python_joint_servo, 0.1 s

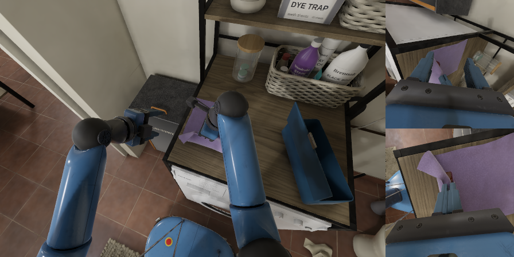R joints -29 15 97 14 -95 122, 529 72 1014, 9 34 -94, 100 -1 9, 4. L joints 10 -21 137 15 -73 -102, 477 220 1074, 66 -14 -73, 74 0 67, 64. Torso joints 831. Base. Camera 255 -26 1555, 44 22 -87, 37 -93 -5
right.servo_j([-0.502, 0.260, 1.691, 0.245, -1.663, 2.122])
right.gripper.move(0.004)
left.servo_j([0.171, -0.374, 2.386, 0.268, -1.275, -1.776])
left.gripper.move(0.064)
torso.move(0.831)
base.move(0.000, 0.000, 0.000)

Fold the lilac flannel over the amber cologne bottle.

right.servo_j([-0.484, 0.290, 1.590, 0.246, -1.602, 2.088])
right.gripper.move(0.000)
left.servo_j([0.171, -0.376, 2.389, 0.268, -1.275, -1.775])
